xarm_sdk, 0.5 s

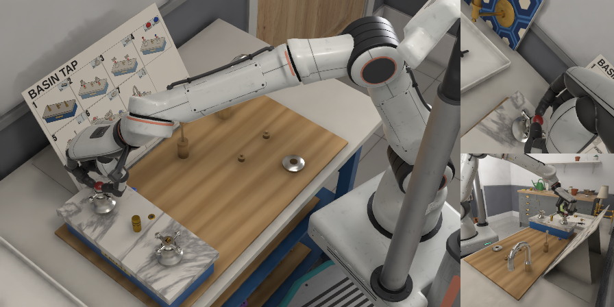R 422 577 147, 0 0 -100, 87 50 0, 5, tips 24 47 154, 25 83 156, 9 64 89, -15 60 79, -31 60 72. Camera -523 920 1352, 54 -39 -75, -58 -82 1
arm.set_servo_cartesian([421.5, 577.3, 147.1, -180.0, 0.3, 119.7])
arm.set_gripper_position(32)
arm.move_thumb(24.4, 46.9, 153.9)
arm.move_index(25.4, 83.1, 156.5)
arm.move_middle(9.2, 63.7, 89.2)
arm.move_ring(-14.5, 60.4, 79.3)
arm.move_little(-31.4, 59.7, 71.9)

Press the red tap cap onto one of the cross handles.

arm.set_servo_cartesian([421.1, 577.4, 140.9, -179.9, 0.2, 119.7])
arm.set_gripper_position(0)
arm.move_thumb(25.9, 56.3, 150.3)
arm.move_index(27.4, 73.6, 151.5)
arm.move_middle(9.2, 62.8, 89.7)
arm.move_ring(-14.8, 60.8, 78.9)
arm.move_little(-30.8, 59.6, 71.9)
